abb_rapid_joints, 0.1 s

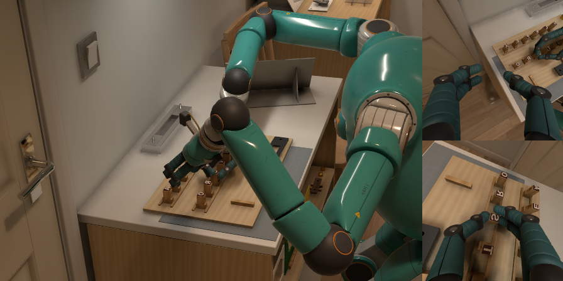R joints 117 44 -84 109 79 -37 81, 458 150 48, 10 69 -71, 94 16 29, 9, tips 0 -13 145, 12 9 145, -12 15 147. L joints 36 74 36 118 -87 97 -92, 472 369 180, 50 -36 -79, -58 -81 0, 38, tips 0 28 145, 12 -27 146, -12 -27 146. Torso joints 353. Base. Camera 119 1546 943, 21 -85 -49, -97 -22 -4
T_ROB_R: MoveAbsJ [116.6,43.7,-84.2,109.1,79.4,-36.6,81.0], vmax, fine, tool0;
T_ROB_R: g_MoveTo 8.8;
T_ROB_R: Set_thumb [0.0,-13.5,145.1];
T_ROB_R: Set_index [11.5,9.5,145.2];
T_ROB_R: Set_middle [-11.5,15.4,147.1];
T_ROB_L: MoveAbsJ [35.8,74.4,36.3,117.6,-86.7,96.5,-91.9], vmax, fine, tool0;
T_ROB_L: g_MoveTo 37.7;
T_ROB_L: Set_thumb [0.0,28.0,145.3];
T_ROB_L: Set_index [11.5,-26.8,146.3];
T_ROB_L: Set_middle [-11.5,-26.8,146.3];
Set_torso [353.5];
Set_base [0.0,0.0,0.0];

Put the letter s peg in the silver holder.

T_ROB_R: MoveAbsJ [117.6,44.2,-83.2,109.4,81.3,-37.6,80.3], vmax, fine, tool0;
T_ROB_R: g_MoveTo 0.0;
T_ROB_R: Set_thumb [0.0,-9.0,143.6];
T_ROB_R: Set_index [11.5,9.7,145.4];
T_ROB_R: Set_middle [-11.5,8.3,144.9];
T_ROB_L: MoveAbsJ [35.7,74.4,36.3,117.7,-86.7,96.5,-91.9], vmax, fine, tool0;
T_ROB_L: g_MoveTo 38.2;
T_ROB_L: Set_thumb [0.0,27.9,145.4];
T_ROB_L: Set_index [11.5,-26.8,146.1];
T_ROB_L: Set_middle [-11.5,-26.8,146.1];
Set_base [0.0,0.1,0.0];
